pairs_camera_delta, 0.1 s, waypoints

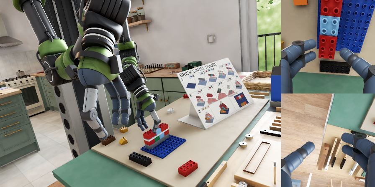R -58 62 404, 17 95 25, 41 -30 86, 45, tips 0 -32 145, 12 30 146, -12 31 146. L 36 145 856, 14 94 30, 68 12 -72, 40, tips 0 29 145, 12 -28 147, -12 -28 146. Base. Camera 467, -17 -95 -25

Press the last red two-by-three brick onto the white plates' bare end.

R: position x=+0 y=+0 z=+0 rotation rx=+0.0 ry=-0.3 rz=+0.0 grip=-1 thumb thumb_x=+0 thumb_y=+0 thumb_z=-1 middle middle_x=+0 middle_y=+0 middle_z=+0 | L: position x=-1 y=-2 z=-1 rotation rx=+0.1 ry=+0.0 rz=+0.0 grip=-4 thumb thumb_x=+0 thumb_y=-3 thumb_z=+0 index index_x=+0 index_y=+4 index_z=+0 middle middle_x=+0 middle_y=+4 middle_z=+0 | base forward=+0 left=+0 turn_left=+0.0
